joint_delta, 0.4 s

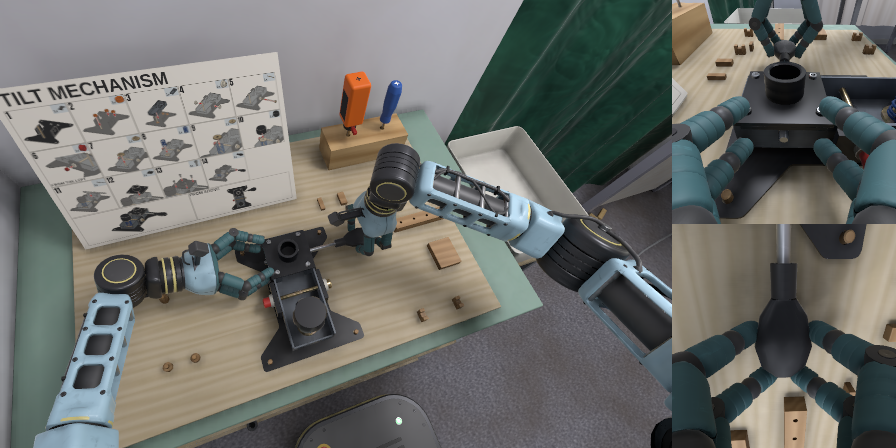R joints 63 16 -67 80 60 -97 55, 520 -47 49, 4 2 -100, 100 1 4, 30, tips 19 -23 130, 19 23 131, -19 12 128, -19 -13 128. L joints 44 46 -55 65 140 -74 -10, 520 166 65, 0 -96 -27, -100 0 0, 50, tips 19 33 131, 19 -33 131, -19 -33 131, -19 33 131. Torso joints 640. Base. Camera 253 182 692, 42 -25 -87, -33 -94 11

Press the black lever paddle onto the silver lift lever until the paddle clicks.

R500500500500500500500485t499518495i500471488m500484493r500516493 L502510507488504479496502t500502500i500497500m500498500r500503500 B500500500
